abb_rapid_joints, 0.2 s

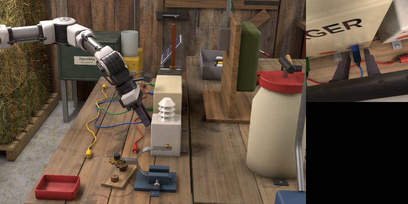R joints -34 93 98 94 -65 -67 -64, 882 -123 57, 50 -3 -86, -4 -100 1, 30. Torso joints 683. Camera 917 -1412 605, -1 94 -35, 100 2 1
MoveAbsJ [-34.0,92.9,97.6,93.7,-65.4,-66.9,-64.3], vmax, fine, tool0;
g_MoveTo 30.2;
Set_torso [683.1];

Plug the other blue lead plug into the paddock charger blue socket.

g_MoveTo 32.6;
